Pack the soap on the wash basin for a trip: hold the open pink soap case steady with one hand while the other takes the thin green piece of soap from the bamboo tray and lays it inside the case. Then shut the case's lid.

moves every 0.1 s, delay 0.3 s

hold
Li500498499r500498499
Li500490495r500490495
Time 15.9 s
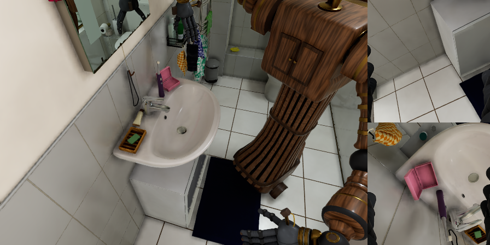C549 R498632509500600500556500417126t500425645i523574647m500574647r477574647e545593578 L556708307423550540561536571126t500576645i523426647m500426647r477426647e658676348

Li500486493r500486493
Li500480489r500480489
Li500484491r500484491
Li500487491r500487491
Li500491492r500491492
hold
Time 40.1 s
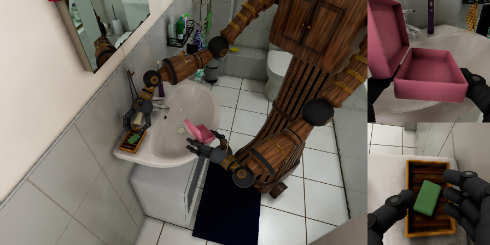C549 R441687404462570440408475530034t500474645i523525647m500525647r477525647e538635480 L517687390447507585585508552060t500541645i523422645m500464646r477422645e613643380

hold
R500499499
hold
hold
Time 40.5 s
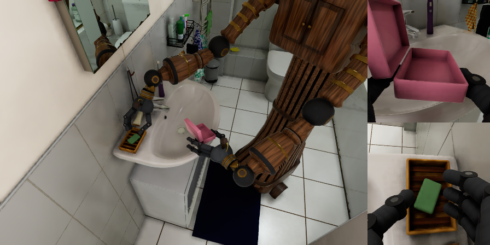C549 R441687404462570440408475530034t500474645i523525647m500525647r477525647e538635480 L518687391447507585585508552060t500541645i523422645m500464646r477422645e614643380

hold
R501498502
hold
R501499503 L501499501
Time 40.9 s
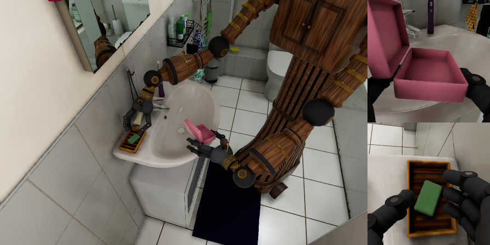C549 R441687403462570440408475530034t500474645i523525647m500525647r477525647e538635479 L518687390447507585585508552060t500541645i523422645m500464646r477422645e614643380

hold
hold
R497503500t500501500i500499500m500499500r500499500
R495506499t500504499i500497499m500497499r500498500
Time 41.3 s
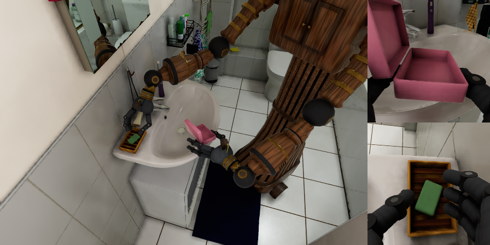C549 R442687403462570440408475529034t500474645i523525647m500525647r477525647e538636480 L518687390447507585585508553060t500541645i523422645m500464646r477422645e614643380

R494508499500501501500t500504500i500496500m500496500r500497500
R494509498t500504499i500498499m500497499
R495512498t500508498i500496499m500495499r500496499
R496513497499501500500t500502500i500499500m500499500r500499500
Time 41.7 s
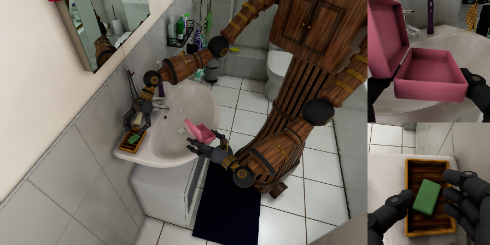C549 R440688404462570440408475530032t500474645i523525647m500524647r477524647e537635479 L518687390447507585585508552060t500541645i523422645m500464646r477422645e613643380

R498513498t500504499i500498500m500498500r500498500
R499511499t500497501i500500501m500501501r500500501
R500508500
R501506501m500501500
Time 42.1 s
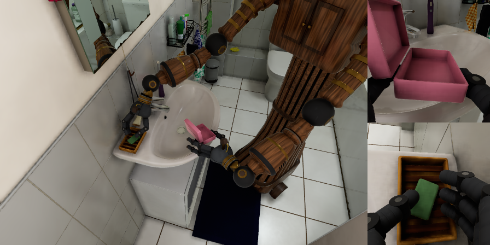C549 R438693403461570440408475531022t500480644i523521646m500520646r477521646e534630477 L518687390447507585585508552060t500541645i523422645m500464646r477422645e613643380

Rt500496502
R501506501t500495502
Rt500502502i500494500m500495500r500494500
Rt500502501
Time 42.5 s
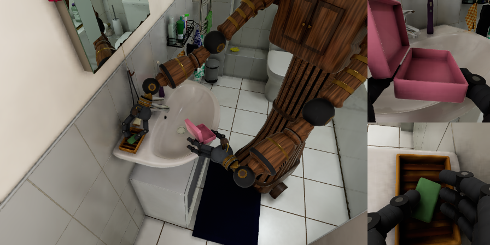C549 R437696402460569439409475532022t500481644i523521647m500521647r477521647e532627475 L518687390447507585585508552060t500541645i523422645m500464646r477422645e614643380

Rt500502501i500494500r500494499
Rt500503501i500494500m500495500
Ri500494500m500495500r500499499 L499499501
R501505500t500502502i500494500m500495500 L499500500
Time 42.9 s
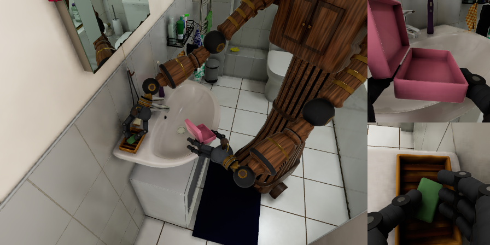C549 R437696402460569439409475532016t500484644i523518647m500518647r477518647e532627475 L518687390447507585585508552060t500541645i523422645m500464646r477422645e614643380

Rt500502501i500494500m500495500 L499501499
Rt500502501i500494500m500495500
Rt500503501i500494500m500495500 L499500499
R501504501m500495500r500499500
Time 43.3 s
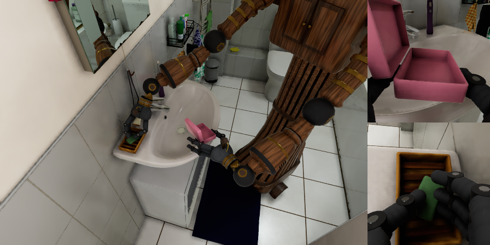C549 R437696403460569440409475532007t500488644i523511647m500513647r477517647e532626475 L518687391447507585585508552060t500541645i523422645m500464646r477422645e614643381

Rt500503501m500495500
R500504502t500501499i500498498m500498498r500498499 L499500501
Rt500505497i500496497m500496497r500495498
Rt500508495i500495497m500494496r500493498
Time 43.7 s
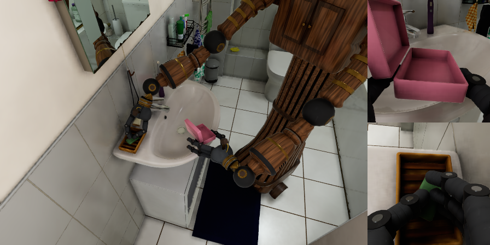C549 R437697402460569440409475532000t500492644i523506647m500508647r477518647e532627475 L518687390447507585585508552060t500541645i523422645m500464646r477422645e613643380

hold
Rm500493498
Ri500498500
hold
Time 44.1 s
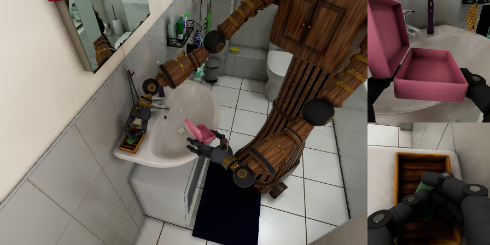C549 R437697403460569440409474531000t500495643i523500644m500508646r477516646e532626475 L518687390447507585585508552060t500541645i523422645m500464646r477422645e613643380

hold
R503500501
R504497501m500493497
R502495500t500500499i500506501m500498498r500499500 L501499500
R499493501500501500500t500490501i500515502m500506499r500505501 L500499500
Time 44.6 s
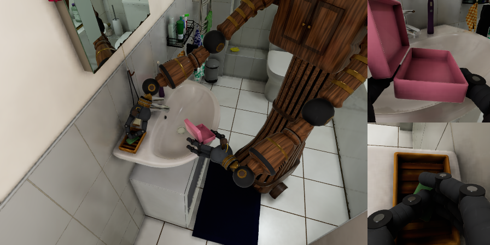C549 R437697403460569440409474531000t500495642i523498644m500508647r477515646e532626475 L518687390447507585585508552060t500541645i523422645m500464646r477422645e613643380

R499494500501503500500t500482502i500521502m500509499r500509501
R499496498501505501500i500519501m500510500r500508501
R500497497501505501500t500488502i500512501m500509501
R500498497500505501500
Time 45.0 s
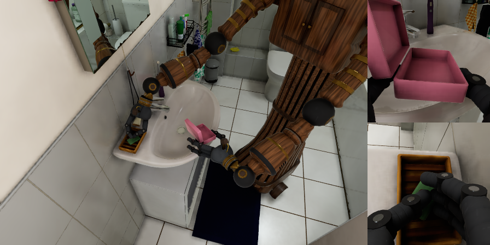C549 R438695403460569440409475532000t500494643i523503645m500509646r477513645e533629476 L518687390447507585585508552060t500541645i523422645m500464646r477422645e614643380

L500500500
L500500500
R500499499 L500499500
hold
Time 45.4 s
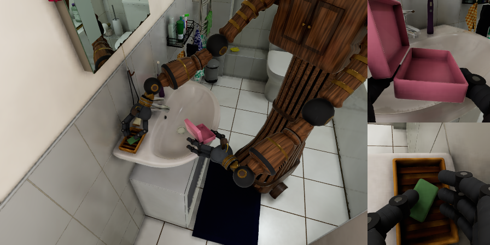C549 R437694402455570444412473538023t500478645i523520646m500519646r477520646e535631475 L518687390447507585585508552060t500541645i523422645m500464646r477422645e613643380

hold
R501501500502501499500
R502501499503503498500
R501502497503504497500 L501499500
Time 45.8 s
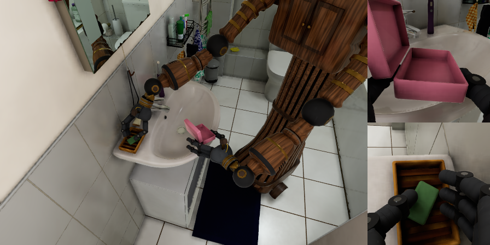C549 R437694401454569444412473539025t500477645i523521647m500521647r477520646e536631474 L517687390447507585585508552060t500541645i523422645m500464646r477422645e613643380

R501504495504503496500 L500500499
R501503495503503497500
R501503497502503498500 L500500499
R501504500
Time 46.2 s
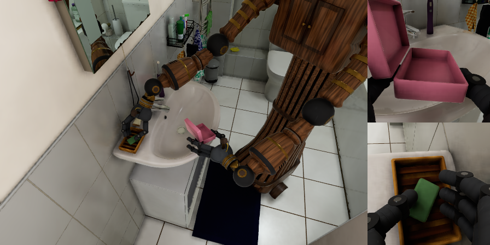C549 R437695402454572449413474541025t500477645i523521647m500521647r477520646e535629473 L518687391447507585585508552060t500541645i523422645m500464646r477422645e614643380

R500503501
R500502502501500500500
hold
hold
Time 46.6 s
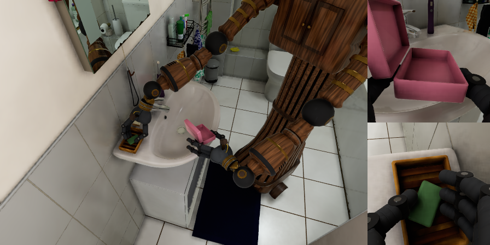C549 R437696400455576453413476544025t500477645i523521647m500521647r477520646e533625469 L518687390447507585585508552060t500541645i523422645m500464646r477422645e613643380

R500500501i500496500m500496500r500497500
Ri500495500m500495500r500496500 L501499501
R501500501i500495500m500495500 L500499501
Ri500495500m500495500r500501500
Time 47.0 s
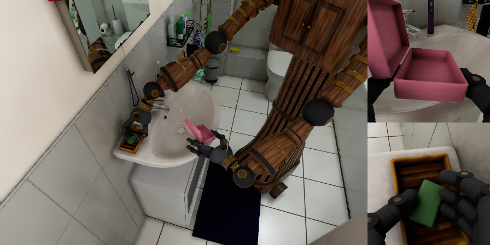C549 R437697400455576453413475543025t500477645i523521647m500521647r477521646e533624469 L518687390447507585585508553060t500541645i523422645m500464646r477422645e614643380

R500501500t500501500i500495500m500495500
Ri500495500m500495500
Ri500495500m500494500
R500500501i500495500m500494500 L500499501
